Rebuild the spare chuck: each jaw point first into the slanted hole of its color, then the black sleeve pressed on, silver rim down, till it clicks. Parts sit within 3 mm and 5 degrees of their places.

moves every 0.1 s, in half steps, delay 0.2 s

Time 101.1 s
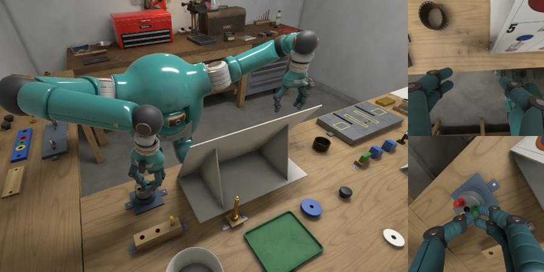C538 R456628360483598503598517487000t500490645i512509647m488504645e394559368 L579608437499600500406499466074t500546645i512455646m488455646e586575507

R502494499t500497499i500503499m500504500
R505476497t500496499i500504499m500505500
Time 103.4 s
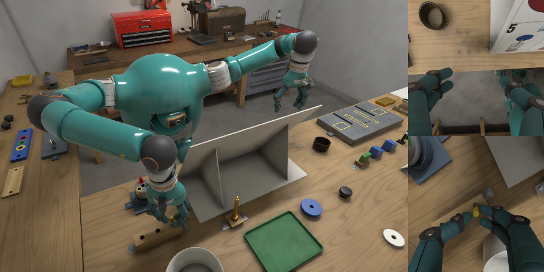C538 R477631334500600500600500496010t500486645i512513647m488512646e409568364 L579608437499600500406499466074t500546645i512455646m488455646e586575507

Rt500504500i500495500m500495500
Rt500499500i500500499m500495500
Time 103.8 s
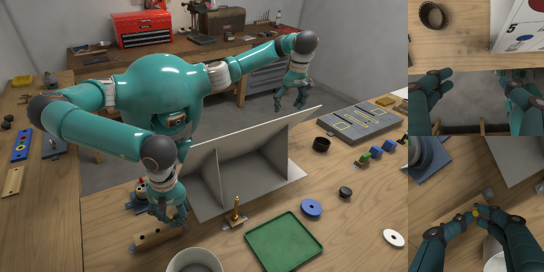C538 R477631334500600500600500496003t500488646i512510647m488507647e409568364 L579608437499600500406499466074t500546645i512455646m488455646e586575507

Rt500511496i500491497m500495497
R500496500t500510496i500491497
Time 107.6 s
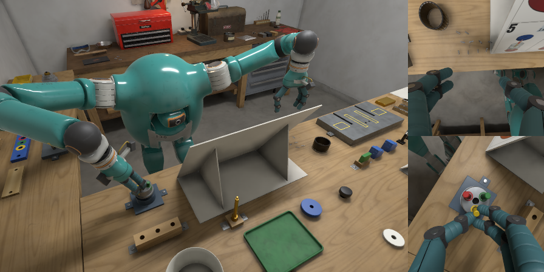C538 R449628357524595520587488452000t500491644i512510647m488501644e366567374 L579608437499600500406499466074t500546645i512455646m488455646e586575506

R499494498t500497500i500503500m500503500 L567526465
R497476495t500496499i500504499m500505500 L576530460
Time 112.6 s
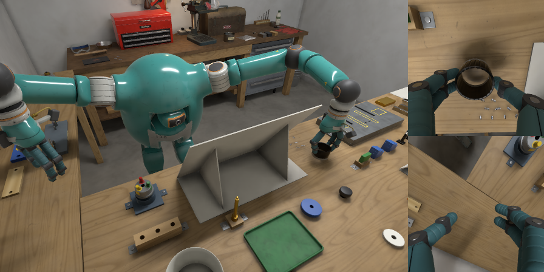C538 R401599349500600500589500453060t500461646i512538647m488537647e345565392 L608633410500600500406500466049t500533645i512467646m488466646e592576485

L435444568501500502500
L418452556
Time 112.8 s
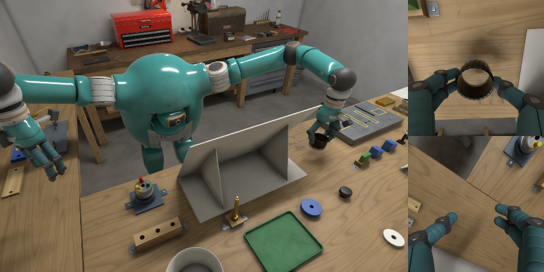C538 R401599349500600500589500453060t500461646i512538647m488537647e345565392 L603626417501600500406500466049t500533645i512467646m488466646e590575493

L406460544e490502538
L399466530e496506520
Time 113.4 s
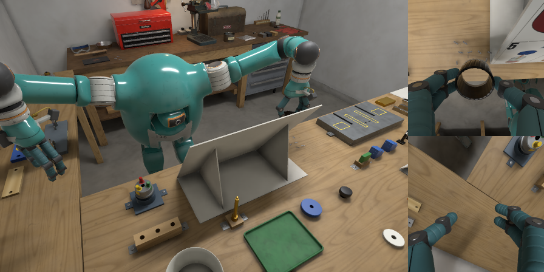C538 R401599349500600500589500453060t500461646i512538647m488537647e345565392 L574613431501600500406501466049t500533645i512467646m488466646e588574500

L386484481
L389486474
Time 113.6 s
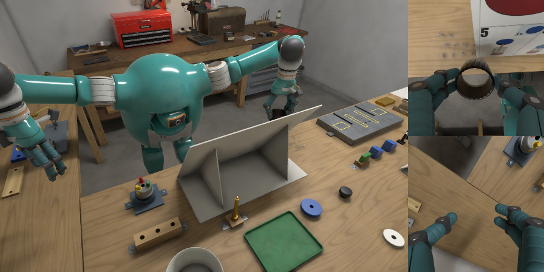C538 R401599349500600500589500453060t500461646i512538647m488537647e345565392 L562611430501600500406501466049t500533645i512467646m488466646e589573494

L389488470
L391490464e488470385
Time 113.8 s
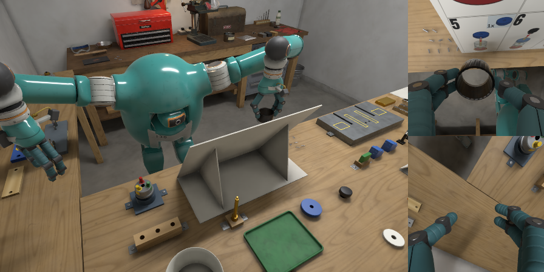C538 R401599349500600500589500453060t500461646i512538647m488537647e345565392 L550610428501600500406501466049t500533645i512467646m488466646e590571484

L391492460
L397490457
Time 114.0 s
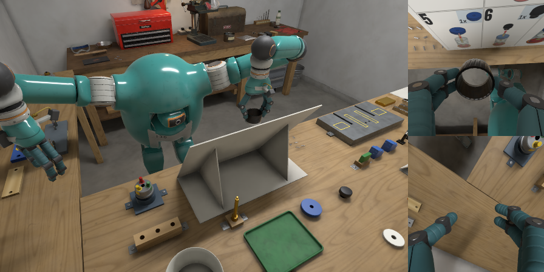C538 R401599349500600500589500453060t500461646i512538647m488537647e345565392 L536609423501600500406501466049t500533645i512467646m488466646e589568472

R500500500 L397492455
L399494449e443472388
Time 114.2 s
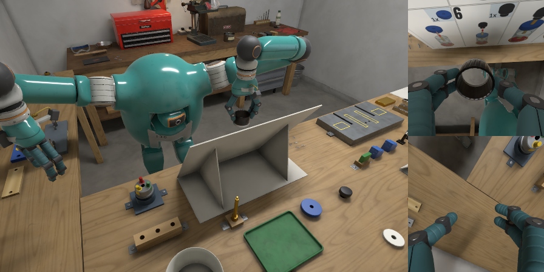C538 R401599349500600500589500453060t500461646i512538647m488537647e345565392 L527608420501600500406501466049t500533645i512467646m488466646e585565458

L402494446e434472399
L403494443498500501500e429478406
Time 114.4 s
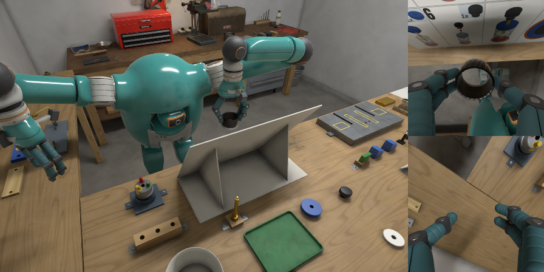C538 R401599349500600500589500453060t500461646i512538647m488537647e345565392 L516607415500600501406501466049t500533645i512467646m488466646e579562446

L404496440e421482412
L409496438
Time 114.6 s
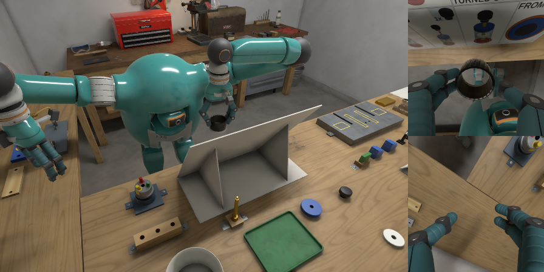C538 R401599349500600500589500453060t500461646i512538647m488537647e345565392 L505606409500600501406500466049t500533645i512467646m488466646e571559435

L411496432
L414498429
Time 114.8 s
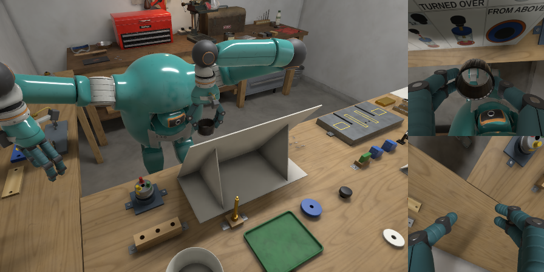C538 R401599349500600500589500453060t500461646i512538647m488537647e345565392 L495606403500600501406500466049t500533645i512467646m488466646e562558426

L417498427497500499500
L420498423e410498453
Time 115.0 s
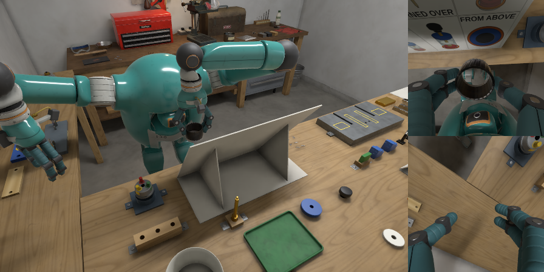C538 R401599349500600500589500453060t500461646i512538647m488537647e345565392 L485606395500600501406500466049t500533645i512467646m488466646e552558419

L423498420e406500459
L431502414e408508463
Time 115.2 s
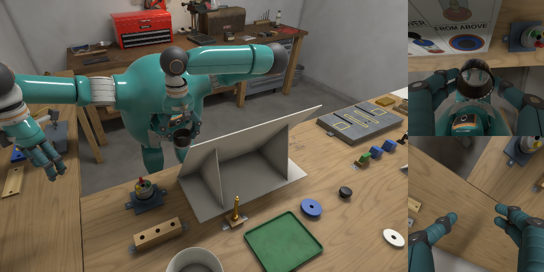C538 R401599349500600500589500453060t500461646i512538647m488537647e345565392 L476606387500600501406501466049t500533645i512467646m488466646e542557413

L436508411e408516467
L447516410e413522474
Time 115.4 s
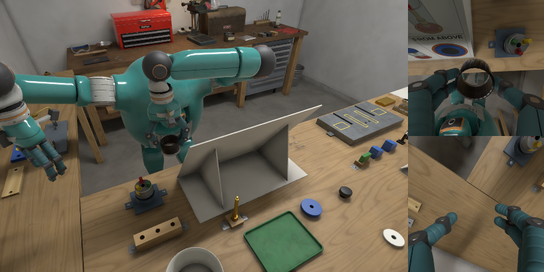C538 R401599349500600500589500453060t500461646i512538647m488537647e345565392 L468606379500600501406501466049t500533645i512467646m488466646e532558409

L458524420
L476532443
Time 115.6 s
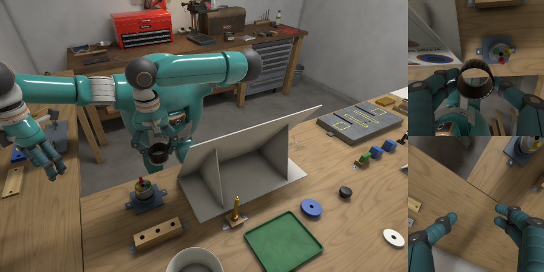C538 R401599349500600500589500453060t500461646i512538647m488537647e345566392 L461607369500600501406501466049t500533645i512467646m488466646e522561406

L490534467
L500522487
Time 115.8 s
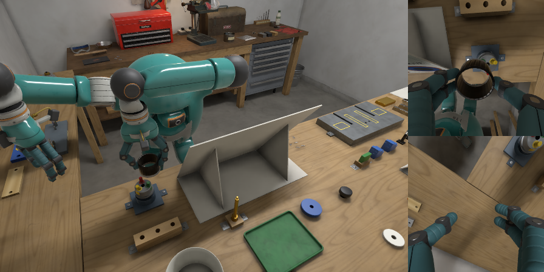C538 R401599349500600500589500453060t500461646i512538647m488537647e345566392 L457610361500600501406500466049t500533645i512467646m488466646e515564404

hold
L502498499497500499500
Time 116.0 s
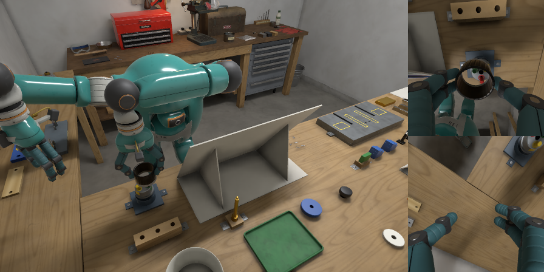C538 R401599349500600500589500453060t500461646i512538647m488537647e345566392 L456614359500600501406500466049t500533645i512467646m488466646e515566403

hold
hold
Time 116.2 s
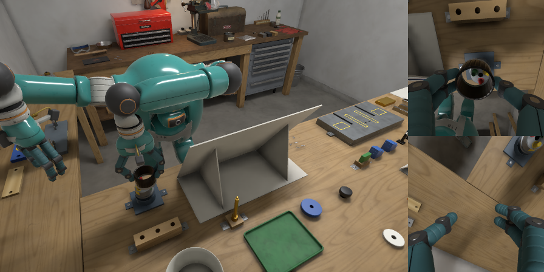C538 R401599349500600500589500453060t500461646i512538647m488537647e345566392 L456614359500600501406500466049t500533645i512467646m488466646e515565403

L492504506
L484508512
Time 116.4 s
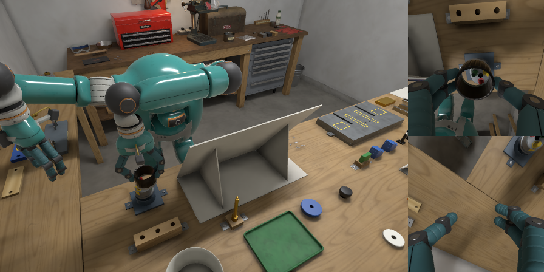C538 R401599349500600500589500453060t500461646i512538647m488537647e345566392 L456614358500600500406500466049t500533645i512467646m488466646e515565403

L478510515
L478512513
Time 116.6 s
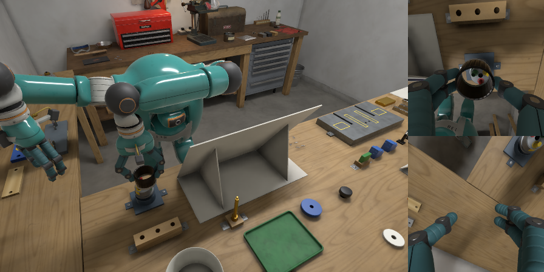C538 R401599349500600500589500453060t500461646i512538647m488537647e345566392 L455615359500600500406500466049t500533645i512467646m488466646e514566403

L485516510
L494522505
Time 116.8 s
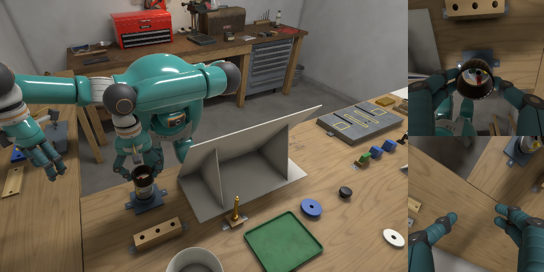C538 R401599349500600500589500453060t500461646i512538647m488537647e345566392 L453616361500600500406500466049t500533645i512467646m488466646e513566403

L499524503501500502500
L498524501
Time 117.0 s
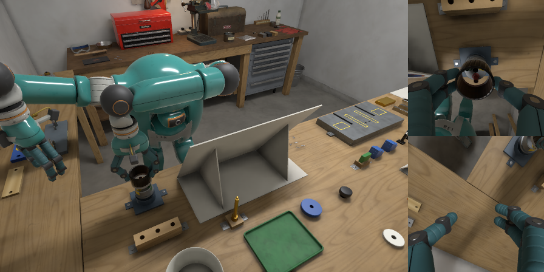C538 R401599349500600500589500453060t500461646i512538647m488537647e345566392 L451618362500600500406500466049t500533645i512467646m488466646e513567403

L500524500
L500524500
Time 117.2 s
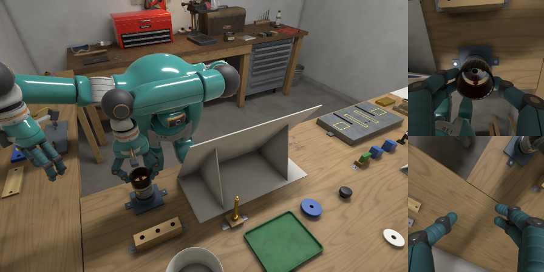C538 R401599349500600500589500453060t500461646i512538647m488537647e345566392 L451621362500600500406500466049t500533645i512467646m488466646e514568402

L500522500
L498522501
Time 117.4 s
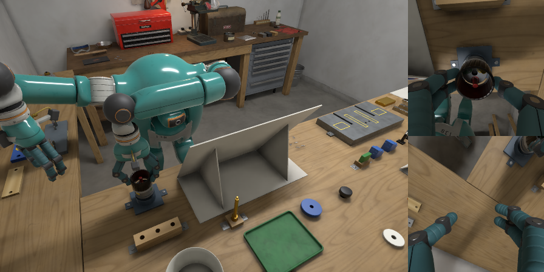C538 R401599349500600500589500453060t500461646i512538647m488537647e345566392 L451624362500600500406500466049t500533645i512467646m488466646e514570402

L498520501
L498516501
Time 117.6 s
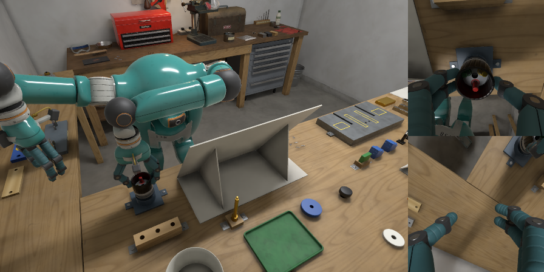C538 R401599349500600500589500453060t500461646i512538647m488537647e345566392 L451626362500600500406500466049t500533645i512467646m488466646e514571401

L499518503
L499524503
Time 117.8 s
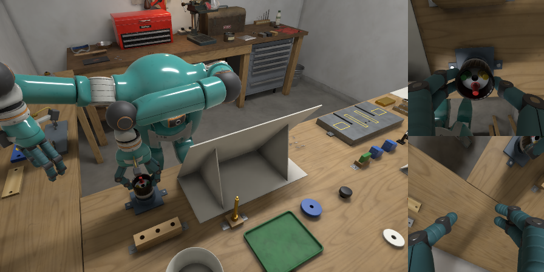C538 R401599349500600500589500453060t500461646i512538647m488537647e345566392 L451627362500600500406500466049t500533645i512467646m488466646e514571401

L498528501
L498532501
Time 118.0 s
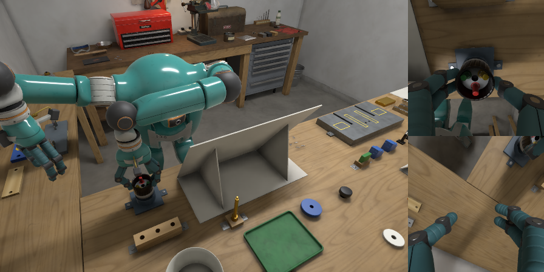C538 R401599350500600500589500453060t500461646i512538647m488537647e345566392 L451627362500600499406500466049t500533645i512467646m488467646e515571401

L498532501
Lt500462484i500532491m500532491
